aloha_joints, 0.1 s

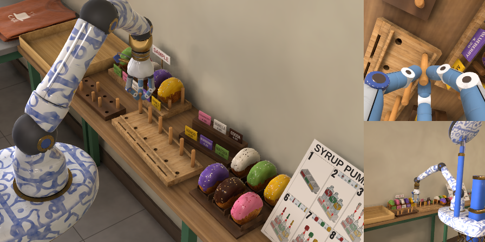R joints -5 37 25 95 -17 53 40, 509 197 99, -2 0 -100, 100 -7 -2, 7, tips 0 -13 146, 10 6 146, -10 6 146. Torso joints 509. Base. Camera -320 -1092 1170, 49 62 -61, 80 -60 3
[-0.094, 0.640, 0.434, 1.654, -0.305, 0.931, 0.706, 0.05, 0.000, -0.013, 0.146, 0.010, 0.006, 0.146, -0.010, 0.006, 0.146, 0.509, 0.000, 0.000, 0.000]

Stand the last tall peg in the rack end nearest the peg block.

[-0.097, 0.648, 0.430, 1.658, -0.309, 0.919, 0.709, 0.00, 0.000, -0.007, 0.144, 0.002, 0.001, 0.142, -0.002, 0.001, 0.142, 0.509, 0.000, 0.000, 0.000]
